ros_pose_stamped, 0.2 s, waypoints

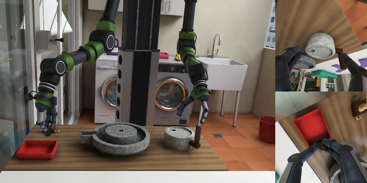R 428 -619 114, -10 4 -99, -80 59 11, 8, tips 0 -12 145, 12 11 146, -12 13 147. L 486 15 118, 19 -47 -86, 93 37 0, 106, tips 0 63 146, 12 -61 147, -12 -61 146. Base. Camera 1428 -696 545, -88 40 -27, 40 92 6
right_pose: {position: {x: 0.4277, y: -0.6189, z: 0.1138}, orientation: {x: 0.453, y: -0.890, z: -0.040, w: 0.037}}
right_gripper: {position: 0.0075}
right_thumb: {thumb_x: 0.0000, thumb_y: -0.0124, thumb_z: 0.1449}
right_index: {index_x: 0.0115, index_y: 0.0115, index_z: 0.1463}
right_middle: {middle_x: -0.0115, middle_y: 0.0130, middle_z: 0.1469}
left_pose: {position: {x: 0.4857, y: 0.0153, z: 0.1182}, orientation: {x: 0.540, y: 0.800, z: -0.147, w: 0.216}}
left_gripper: {position: 0.1065}
left_thumb: {thumb_x: 0.0000, thumb_y: 0.0625, thumb_z: 0.1456}
left_index: {index_x: 0.0115, index_y: -0.0610, index_z: 0.1465}
left_middle: {middle_x: -0.0115, middle_y: -0.0610, middle_z: 0.1464}
base: {forward: 0.0000, left: 0.0000, turn_left: 0.000}

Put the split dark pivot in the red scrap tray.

right_pose: {position: {x: 0.4158, y: -0.6592, z: 0.0870}, orientation: {x: 0.414, y: -0.909, z: -0.034, w: 0.021}}
right_gripper: {position: 0.0000}
right_thumb: {thumb_x: 0.0000, thumb_y: -0.0046, thumb_z: 0.1420}
right_index: {index_x: 0.0115, index_y: 0.0055, index_z: 0.1443}
right_middle: {middle_x: -0.0115, middle_y: 0.0067, middle_z: 0.1447}
left_pose: {position: {x: 0.4857, y: 0.0149, z: 0.1182}, orientation: {x: 0.540, y: 0.800, z: -0.147, w: 0.216}}
left_gripper: {position: 0.1069}
left_thumb: {thumb_x: 0.0000, thumb_y: 0.0618, thumb_z: 0.1457}
left_index: {index_x: 0.0115, index_y: -0.0614, index_z: 0.1464}
left_middle: {middle_x: -0.0115, middle_y: -0.0611, middle_z: 0.1469}
base: {forward: 0.0001, left: 0.0000, turn_left: 0.000}
